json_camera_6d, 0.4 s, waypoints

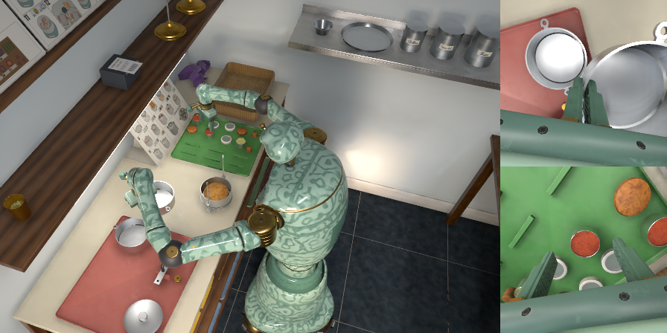R -218 -213 2121, -4 66 75, -62 -60 50, 74. L -426 150 1642, -20 52 83, 74 -48 47, 5. Base. Camera 1556, 4 -66 -75
{"right": {"position": [-0.218, -0.213, 2.121], "rotation": [-0.781, 0.447, -0.436, -0.623, -0.601, 0.500], "gripper": 0.074}, "left": {"position": [-0.426, 0.150, 1.642], "rotation": [-0.640, -0.712, 0.288, 0.742, -0.477, 0.471], "gripper": 0.005}, "base": [0.000, 0.000, 0.000]}

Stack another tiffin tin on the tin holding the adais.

{"right": {"position": [-0.218, -0.213, 2.121], "rotation": [-0.781, 0.447, -0.437, -0.623, -0.602, 0.499], "gripper": 0.074}, "left": {"position": [-0.355, 0.050, 1.724], "rotation": [-0.248, -0.864, 0.437, 0.963, -0.172, 0.206], "gripper": 0.000}, "base": [0.000, 0.000, 0.000]}
